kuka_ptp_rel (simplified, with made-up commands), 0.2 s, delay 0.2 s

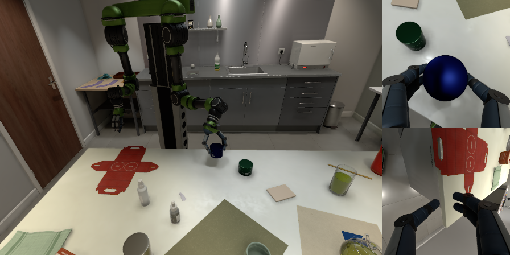R joints -24 -21 126 0 -105 1, 384 -85 998, 60 26 -76, 70 30 65, 25, tips 0 -21 145, 12 21 147, -12 21 147. L joints 67 -5 108 49 -91 61, 351 571 996, 38 37 -85, 69 -72 0, 62, tips 0 39 145, 12 -39 147, -12 -41 147. Torso joints 783. Base. Camera 1136 829 1605, -77 -39 -50, -43 90 -5

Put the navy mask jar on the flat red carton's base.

R: PTP_REL {A1 -0.15, A2 0.04, A3 -0.01, A4 -0.03, A5 -0.04, A6 0.14}
R: GRIP(24.8)
L: PTP_REL {A1 -6.78, A2 -2.69, A3 2.25, A4 -0.31, A5 1.63, A6 1.25}
L: GRIP(47.2)
